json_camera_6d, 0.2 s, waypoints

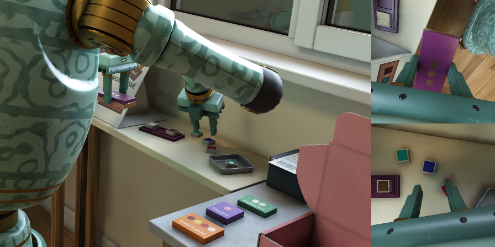R 52 14 1426, 14 70 70, 91 20 -37, 40. L -191 -73 1436, -9 94 32, -58 21 -78, 49. Base. Camera 513, 9 -95 -31
{"right": {"position": [0.052, 0.014, 1.426], "rotation": [0.401, -0.683, 0.611, 0.906, 0.197, -0.374], "gripper": 0.040}, "left": {"position": [-0.191, -0.073, 1.436], "rotation": [0.807, 0.255, -0.533, -0.584, 0.208, -0.785], "gripper": 0.049}, "base": [0.000, 0.000, 0.000]}

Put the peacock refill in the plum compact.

{"right": {"position": [0.036, 0.001, 1.466], "rotation": [0.482, -0.697, 0.531, 0.852, 0.233, -0.468], "gripper": 0.040}, "left": {"position": [-0.191, -0.073, 1.436], "rotation": [0.807, 0.254, -0.533, -0.584, 0.207, -0.785], "gripper": 0.039}, "base": [0.000, 0.000, -0.001]}
